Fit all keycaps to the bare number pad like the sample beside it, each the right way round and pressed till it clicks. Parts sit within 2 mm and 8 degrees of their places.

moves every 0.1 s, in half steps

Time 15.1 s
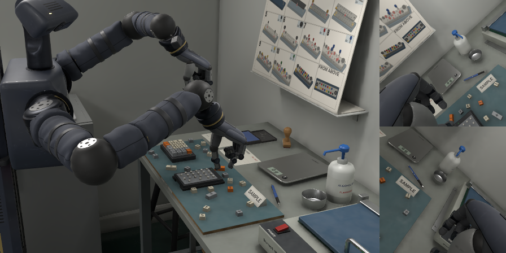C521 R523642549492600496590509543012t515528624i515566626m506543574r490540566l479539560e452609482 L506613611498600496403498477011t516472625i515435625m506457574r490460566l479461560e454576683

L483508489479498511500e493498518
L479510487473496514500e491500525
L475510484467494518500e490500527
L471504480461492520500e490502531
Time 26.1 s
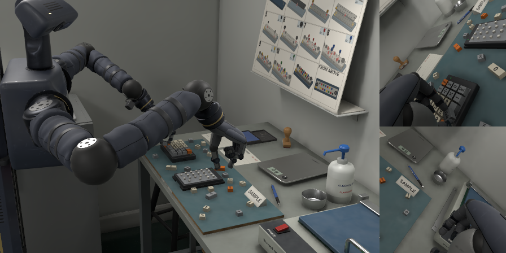C521 R523642549492600496590509543012t515528624i515566626m506543574r490540566l479539560e452609482 L480680679512599499402512514005t515468624i516440625m506456573r490460565l478461558e396616744

L543498449500430500500
L550500441500420500500
L554500437500416500500e679520409
L554500435500414500500e667522385
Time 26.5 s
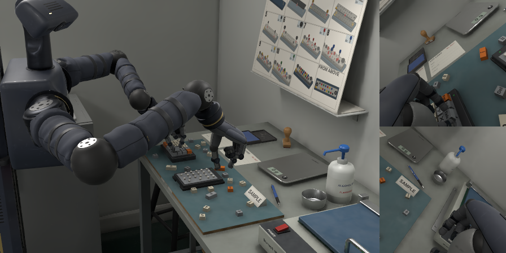C521 R523642549492600496590509543012t515528624i515566626m506543574r490540566l479539560e452609482 L490680667511599504410512459005t515468624i516440625m506456573r490460565l478461558e429621732

L554498435500412500500e644526373
L552500433500412500500e626508360
L550500435500414502500e605476355
L552500437500414502500e585458352
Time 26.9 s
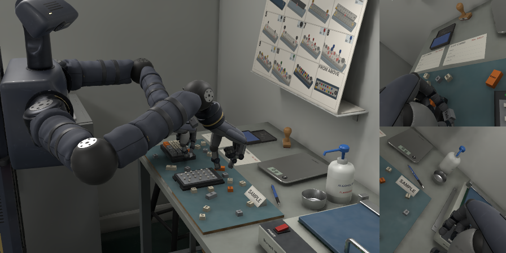C521 R523642549492600496590509543012t515528624i515566626m506543574r490540566l479539560e452609482 L501680653505599509453511413005t515468624i516440625m506456573r490460565l478461558e456621704

L552498437500416500500e565456354
Re500502500 L550498439500420498500e545466359
L547498445500426498500e530498370
L541498451500432498500e515510385
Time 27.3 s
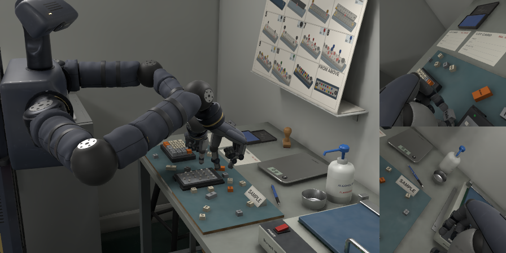C521 R523642548492600496590509543012t515528624i515566626m506543574r490540566l479539560e452609482 L511680640500599511508511401005t515468624i516440625m506456573r490460565l478461558e466616674

L535502458498440500500e507508387
L528506468500456498500e500510406
L521512479500470498500e494520432
L511510491e496512464
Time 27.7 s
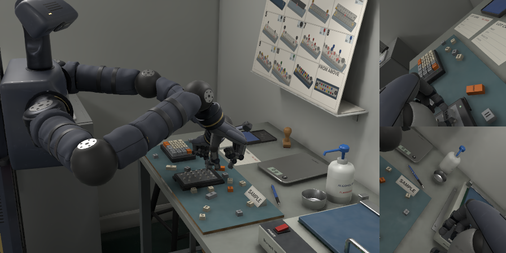C521 R523642548492600496590509543012t515528624i515566626m506543574r490540566l479539560e452609482 L517682634497599510537511408005t515468624i516440625m506456573r490460565l478461558e467619653

hold
L500500504500500498500
L500500502
L500500500
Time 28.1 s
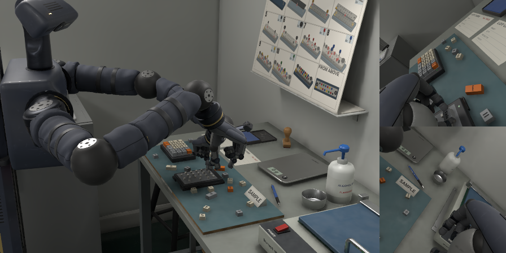C521 R523642549492600496590509543012t515528624i515566626m506543574r490540566l479539560e452609482 L517682634498599510538510408005t515468624i516440625m506456573r490460565l478461558e467619652

L498506498498498498500
L498512498498496498500
L498510500t500499500i500501500
L498506500t500501500i500499500
